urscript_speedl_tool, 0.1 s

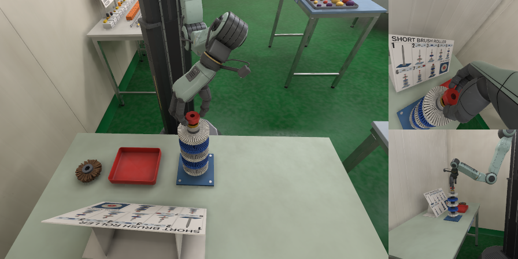R -23 444 444, 0 100 0, -92 0 -40, 43, tips 19 24 148, 31 86 150, 8 86 150, -13 52 67. Base. Camera 783, -3 75 66, 100 4 0

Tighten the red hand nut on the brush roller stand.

speedl(in_tool([-0.003, 0.009, 0.000, -0.02, 0.02, -1.58]), a=5)
rq_move(138)
set_thumb([-0.004, -0.040, 0.000])
set_index([0.000, 0.056, 0.000])
set_middle([0.001, 0.054, 0.000])
set_ring([0.000, -0.010, 0.031])
set_base([0.000, 0.000, 0.00])
